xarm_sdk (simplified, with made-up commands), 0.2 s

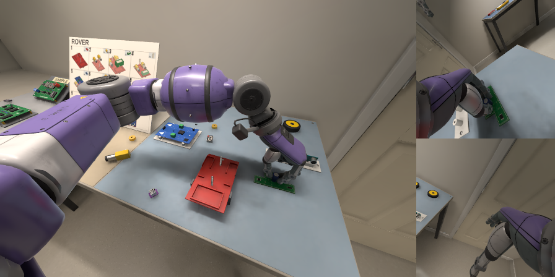R 518 -331 268, 0 0 -100, 100 0 0, 96, tips 15 -12 123, 21 106 124, 4 106 125, -13 107 122. L 482 16 21, 0 0 -100, -17 99 0, 11, tips 15 -31 124, 24 -57 126, 7 -56 126, -10 -40 66. Head 31 40. Camera 191 44 341, 65 40 -64, 52 -85 0
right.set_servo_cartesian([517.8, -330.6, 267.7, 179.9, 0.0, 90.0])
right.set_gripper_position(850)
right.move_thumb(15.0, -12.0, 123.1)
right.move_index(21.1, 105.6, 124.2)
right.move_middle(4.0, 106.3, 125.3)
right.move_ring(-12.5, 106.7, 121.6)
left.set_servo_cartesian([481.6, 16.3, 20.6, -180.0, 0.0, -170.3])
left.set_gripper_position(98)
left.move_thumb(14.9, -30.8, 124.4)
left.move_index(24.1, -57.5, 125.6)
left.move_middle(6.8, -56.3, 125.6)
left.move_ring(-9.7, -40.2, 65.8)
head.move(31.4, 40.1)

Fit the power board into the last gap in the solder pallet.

left.set_servo_cartesian([481.5, 16.4, 20.7, -180.0, 0.0, -170.3])
left.set_gripper_position(79)
left.move_thumb(14.9, -29.8, 124.4)
left.move_index(24.1, -51.5, 125.6)
left.move_middle(5.7, -57.3, 125.2)
left.move_ring(-9.7, -40.2, 65.9)
head.move(31.3, 40.1)
